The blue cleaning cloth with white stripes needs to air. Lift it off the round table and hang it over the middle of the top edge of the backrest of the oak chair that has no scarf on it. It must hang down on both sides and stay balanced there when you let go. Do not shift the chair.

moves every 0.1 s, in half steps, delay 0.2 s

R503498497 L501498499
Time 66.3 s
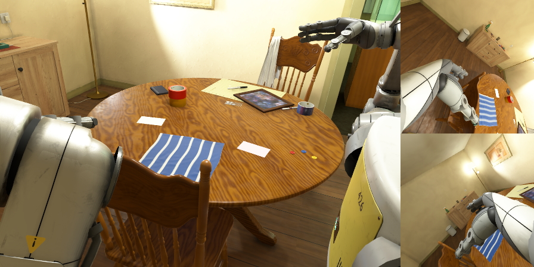C529 R577541444406527480477491597104t509490633i525612635m507613635r489613631e653604465 L449558342527535590589457490104t509510633i525388635m507387635r489387631e470598236

hold
Rr500489501
Rr499455493
Ri501500500r499438468
Rr500450443 L501500496
Rr500479452
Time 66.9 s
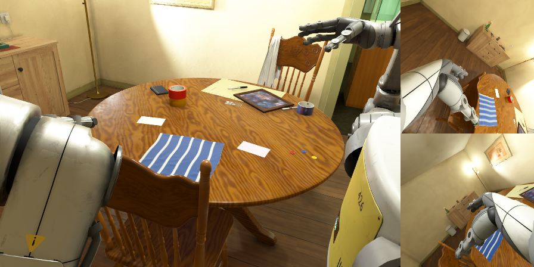C529 R577540444406527480477491597104t509490633i525612635m507613635r488578628e653604466 L449558342527535590589457490104t509510633i525388635m507387635r489387631e470598237

R500498497r501497476 L503498497
hold
Rt500502501i500499500r501500498
R496508501501500499500t501506501i500496501m500496500 L497498486500496500500
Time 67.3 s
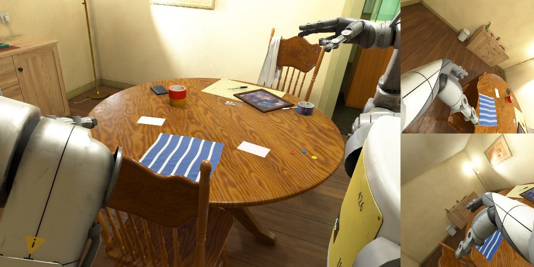C529 R577540444406527480477491597104t509490633i526612635m507613635r488544573e653604466 L449558342527535590589457490104t509510633i525388635m507387635r489387631e470598236

R485520507501502493500t501509501i500493500m500493500 L490498468500492500500
R472536515501502487500t502509500i500491500m500490500 L482498447500488500500
R461548520503502486500i500490500m500490500 L476498427500482500500
R452560526504504482500i500490500m500490500 L473500418500480500500
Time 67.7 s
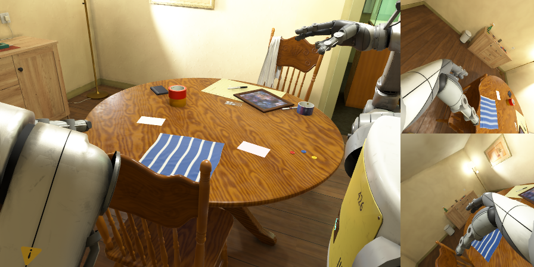C529 R574544446407531481477491597093t510497634i526605636m507607635r489544571e653605465 L447558337524535591590457493104t509510633i525388635m507387635r489387631e471598234

R447568529504506479500t501503499i500490500m500490500 L472500417500480500500
R444572532504506476500t501507500i500490500m500489500 L471498418500480500500e533508457
R442572533504506476500t502509500i500496500m500495500 L472498423500480500500
R441572532504506479500t502510500i500496500m500495500 L478498437500484500500
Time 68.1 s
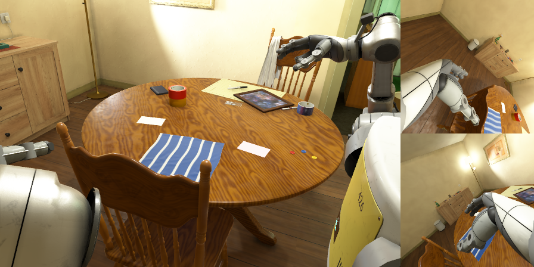C529 R563559452412544484478492597073t511503634i526592636m506593635r489544571e653610464 L440558320509535593590456507104t509510633i525388635m507387635r489387631e479598222

R441572532504506479500t500505500i500496500r500500499 L484498451499488501500
R442572533504506476500t501516499i499489499m500489498r500500497 L493500470499492501500
R442572533504506476500t500501500i500500499m500499500r500500501 L498500490500496500500
R441574535505506477500t500498500i500504500r500500501 L501498499
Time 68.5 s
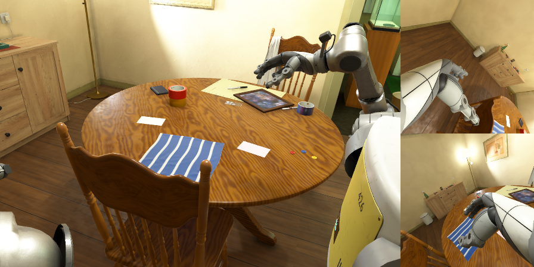C529 R552574459419558488480493598058t512513634i526587636m506587635r489544571e653609464 L435558308500534594589457516104t509510633i525388635m507387635r489387631e485599215

R441572535505506477500e483444526
R444574532505506477500
R444574529504506479500
R444576526504506479500
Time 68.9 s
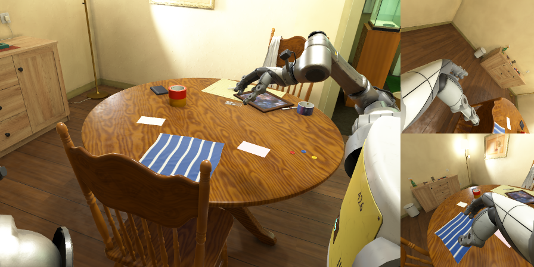C529 R539591467431572492482494598055t513515634i525587635m506586635r489544571e651599468 L435558307498535594588457518104t509510633i525388635m507387635r489387631e485599214

R447580523505506477500
R452582518505504477500
R462578513504504479500e425430525
R468576513503506483500e428508525
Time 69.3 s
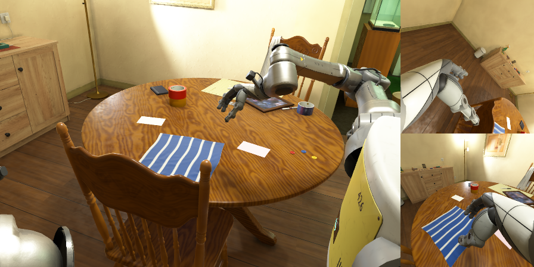C529 R526609473444583497485494599056t513515634i525587635m506586635r489544571e641583475 L435558307498535594588457518104t509510633i525388635m507387635r489387631e485599214

R469582509503504489500e439576519 L503498497
R469590500501502493500
R473590496501502496500 L503498500
R477588495501500496500
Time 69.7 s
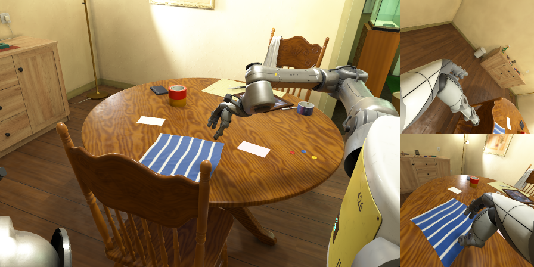C529 R518631476456590500487493599056t513515634i525587635m506586635r489544571e627583480 L435558306498535594588457518104t509510633i525388635m507387635r489387631e485599214

R481586490501500496500
R486582486501502496500
R490574485
R494564486501502499500
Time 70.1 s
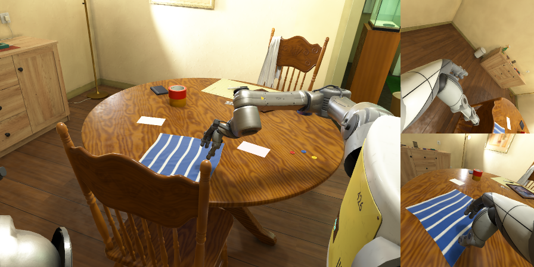C529 R513648475459591500487494599056t513515634i525587635m506586635r489544571e619600480 L435558306498535594588457518104t509510633i525388635m507387635r489387631e485599214

R497548489e489542489
R498530493501500499500e493532490
hold
hold
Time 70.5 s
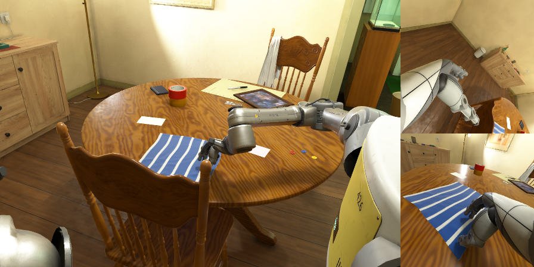C529 R511663472461592502488493599056t513515634i525587635m506586635r489544571e616611478 L435558307498535594588457518104t509510633i525388635m507387635r489387631e485599214

R501498499
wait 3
R503496500 L504498499
L506496497
hold
R501498499
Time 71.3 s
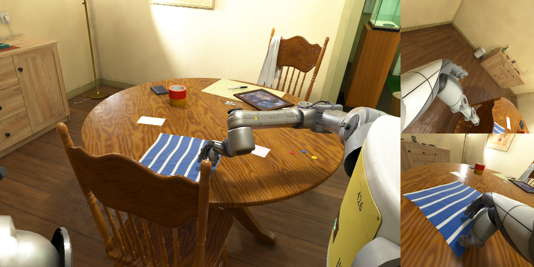C529 R511664471461592502488493599056t513515634i525587635m506586635r489544571e615613477 L435558307498535594588457518104t509510633i525388635m507387635r489387631e485599214

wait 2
R500500503
R497502506
R497502509
R497502509
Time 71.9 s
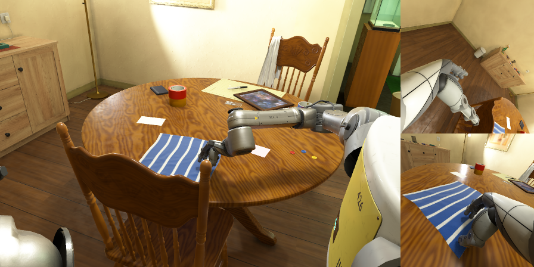C529 R511664472461592502488493599056t513515634i525587635m506586635r489544571e615613477 L435558306498535594588457518104t509510633i525388635m507387635r489387631e485599214

R497502509
R496504507
R497506506
R500508506
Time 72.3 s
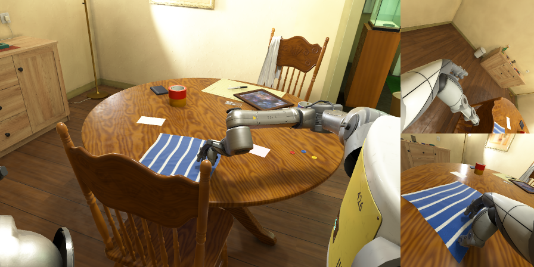C529 R510665474461592502488493599056t513515634i525587635m506586635r489544571e615613477 L435558306498535594588457518104t509510633i525388635m507387635r489387631e485599214

R501508504
R501508501
R500508500
R501510499
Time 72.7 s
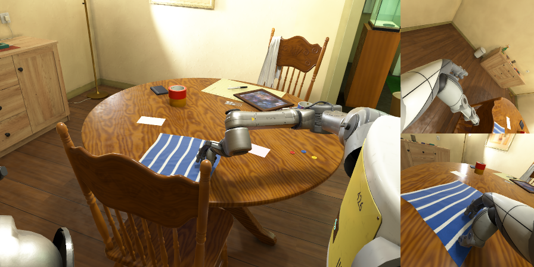C529 R509667475461592502488493599056t513515634i525587635m506586635r489544571e615614477 L435558306498535594588457518104t509510633i525388635m507387635r489387631e485599214

R501510499
R501510499
R501498499
hold
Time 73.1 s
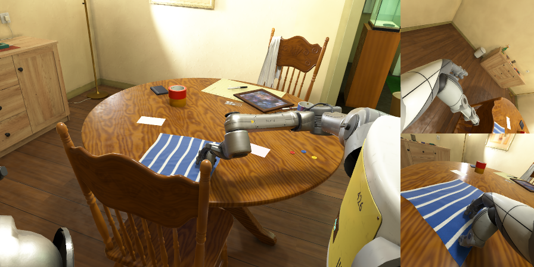C529 R509669475461592502488493599056t513515634i525587635m506586635r489544571e615615476 L435558306498535594588457518104t509510633i525388635m507387635r489387631e485599214

hold
hold
hold
hold
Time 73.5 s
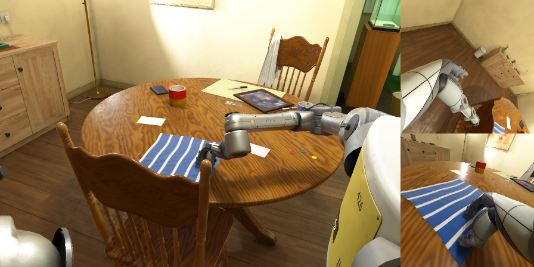C529 R509669475461592502488493599056t513515634i525587635m506586635r489544571e615615476 L435558306498535594588457518104t509510633i525388635m507387635r489387631e485599214

R501502504t500502500i500498500m500498500
R500504506t501506500i500495500m500495500
R502504507t501506500
R502504507i500495500m500495500
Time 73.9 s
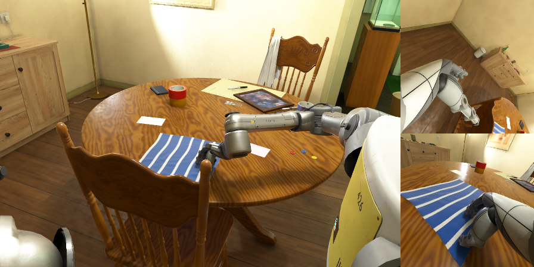C529 R509669475461592502487493599056t513514634i525587635m506586635r489544571e615615476 L435558306498535594588457518104t509510633i525388635m507387635r489387631e485599214

R502502507t501505500i500495500m500495500
R500502508i500495500m500495500
R500502508i500495500m500495500
R502502507t501505500i500495500m500495500
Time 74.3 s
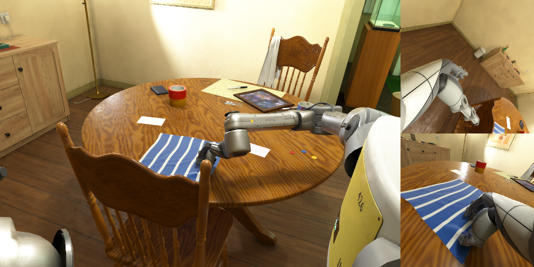C529 R509669476461592501488493599046t513518634i525580635m506579635r489544571e615615476 L435558306498534594588457518104t509510633i525388635m507387635r489387631e486599214

R502502507i500495500m500495500
R500502508t501505500i500495500m500495500
R500502508t501505500i500495500m500495500
R502502507t501505500i500495500m500495500
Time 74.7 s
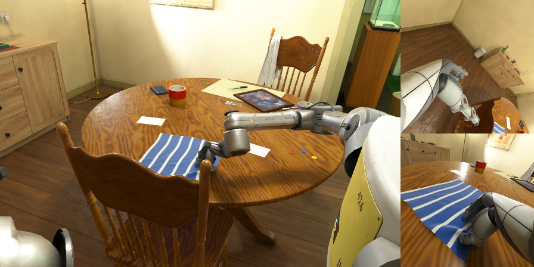C529 R509669477461592501488493599036t514521634i525573635m506572635r489544571e615614477 L435558306498534594588457518104t509510633i525388635m507387635r489387631e485599214

R502502507t501505500i500495500m500495500
R502502507t501505500i500495500m500495500
R501502504t501505500i500495500m500495500
R501502504t501505500i500495500m500496500
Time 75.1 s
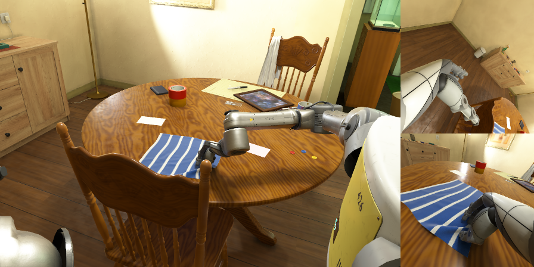C529 R509669479461592502488493599025t514526634i525567636m506566635r489544571e615614477 L435558306498535594588457518104t509510633i525388635m507387635r489387631e485599214

R501502504t501505500i500494500m500496500
R501502504t501505500i500494500m500496500
R501502504t501505500i500494499m500496500
R501502504t501505500i500494499m500496500
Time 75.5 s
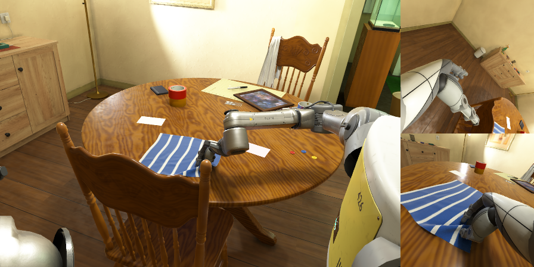C529 R509669480461592502488493599014t515531634i525561636m507561635r489544571e615613477 L435558306498535594588457518104t509510633i525388635m507387635r489387631e486599214

Rt501505500i500495499m500496500
R501502501t501505500m500496500
Rt501505500m500496500
Rt501505500m500496501
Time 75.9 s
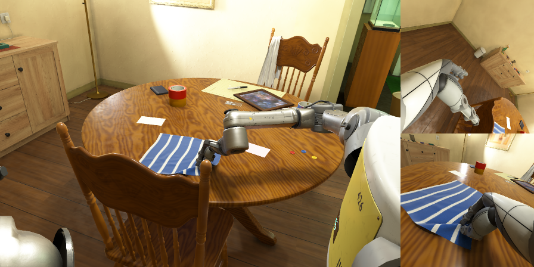C529 R508669481461592502488492599000t516538634i526553635m507556635r489544571e616613477 L435558306498535594588457518104t509510633i525388635m507387635r489387631e485599214

Rt501506500
R501500496t501509497i499498499m499497498
R500488494t503524491i496490496m498490494r500500498
R499470496t505536483i494483493m498483490r500500497
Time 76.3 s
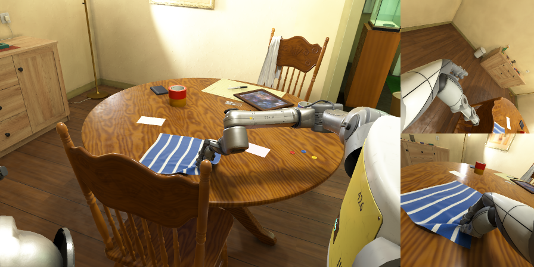C529 R508669482461592502488492599000t517539635i526553635m507554636r489544571e616613477 L435558306498535594588457518104t509510633i525388635m507387635r489387631e485599214

R497444494t504531486i495484493m499486492r500500497
R496424493t503523491i496488495m500491495r500500497
R493406490t502522492i497489496m499492496r500500497
R491396489t503525489i497487494m500490494r500500497e479460513
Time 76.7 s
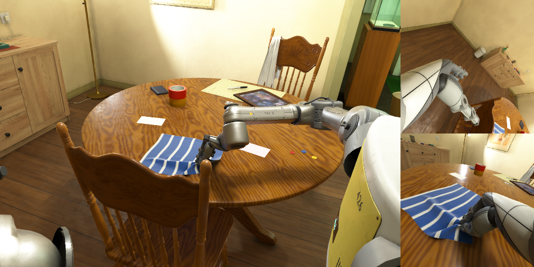C529 R508663481461592502488493599000t517542635i526553635m506551635r489544568e615609478 L435558306498535594588457518104t509510633i525388635m507387635r489387631e485599214

R490392487t503529487i496485493m501489493r500501497e475462512
R490392485t504533485i494485493m501488492r500501497e468460510
R486392480t505536482i497482492m500486491r500501497e462464510
R480394478t505540479i498480490m498485490e452470509
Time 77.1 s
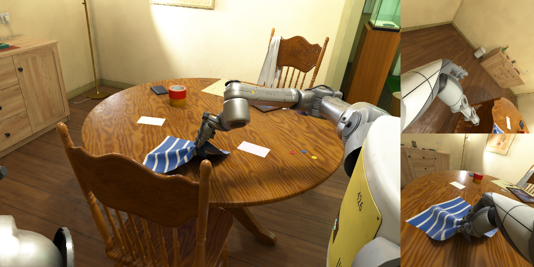C529 R506644479461592502488492599000t517541635i526552635m504550634r489544565e611600481 L435558306498535594588457518104t509510633i525388635m507387635r489387631e485599214

R476396473t505540479i494482491r500501498e442474508
R473398468t505540480e431460505
R468402461500504500500t505539480r500501499e427434507
R465406458499508501500t505540480e419422500
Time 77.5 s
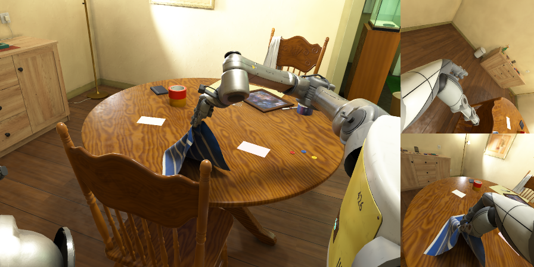C529 R502621475461592502488492599000t517541635i526552635m507550634r489545561e602592483 L435558306498535594588457518104t509510633i525388635m507387635r489387631e486599214

R463408452499512501500t505540480e412422493 Le499500501
R458412448499512501500t505540480e406420484
R454416447499512501500t505540480e406420476
R451420441500512503500t505540480e412408467
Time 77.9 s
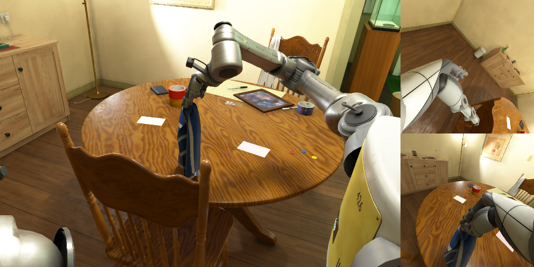C529 R494597465461592504494493600000t517541635i526552635m507551634r489546560e584576483 L435558306498535594588457518104t509510633i525388635m507387635r489387631e486599214

R448424438500512503500t505540480e422390457
R450426440500514503500t505540480e430386449
R454432441500512503500t505540480e437402444
R458442448499510501500t505540480e445418444
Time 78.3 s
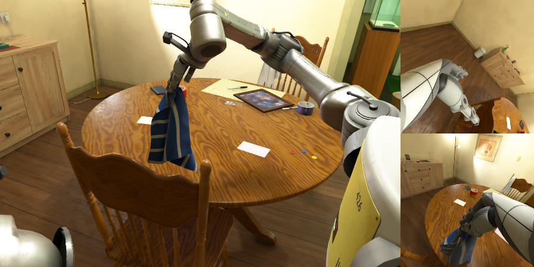C529 R482581453460591508504493600000t517542635i526552635m507551634r489546560e566555476 L435558306498535594588457518104t509510633i525388635m507387635r489387631e486599214

R468456461499508501500t505540480e460442455
R478468473500504503500t505539479e468466467
R491482489t505537482i494483492m498485491e481486482
R501494499t503529487i495487494m498489494r500501499e494496494
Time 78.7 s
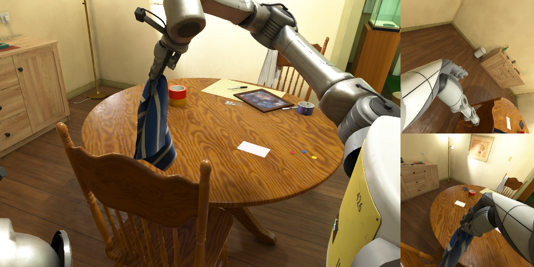C529 R473568441460591511513493599000t517542635i526552635m507551634r489546560e554537465 L435558306498534594588457518104t509510633i525388635m507387635r489387631e486599214

Rt502521492i497490496m499493496
Rt502520492
Rt502521492
R503498500500502500500t502521492
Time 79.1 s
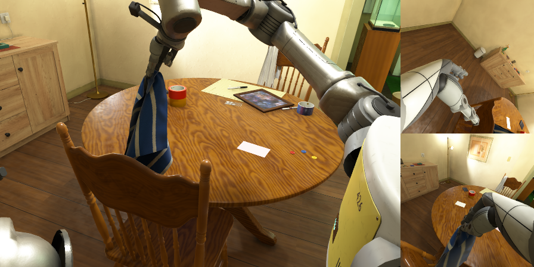C529 R471566440460591512513493599000t517541635i523554636m507551635r489547559e553535463 L435558306498534594588457518104t509510633i525388635m507387635r489387631e486599214

Rt502521492i496491496r500500501
Rt502521492
Rt502521492
Rt502521493
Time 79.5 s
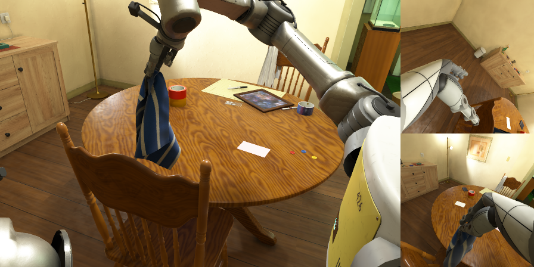C529 R471566440460591512514493599000t517541635i527552635m506551634r489547560e552535463 L435558306498534594588457518104t509510633i525388635m507387635r489387631e486599214

Rt502521493
Rt502521492
Rt502521492
Rt502521492
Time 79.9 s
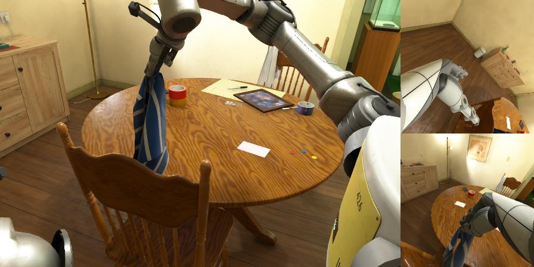C529 R471566440460591512514493599000t517541635i526552635m506551634r489547560e552535463 L435558306498534594588457518104t509510633i525388635m507387635r489387631e486599214

Rt502521492
Rt502521492
Rt502521492
Rt502521492
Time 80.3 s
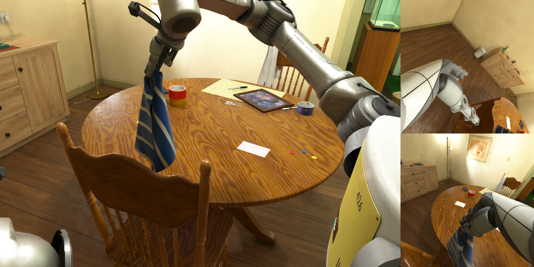C529 R471566440460591512514493599000t517541635i526552635m506551634r489547560e552535463 L435558306498534594588457518104t509510633i525388635m507387635r489387631e486599214

Rt502521492
Rt502521492
Rt502521492
Rt502522492
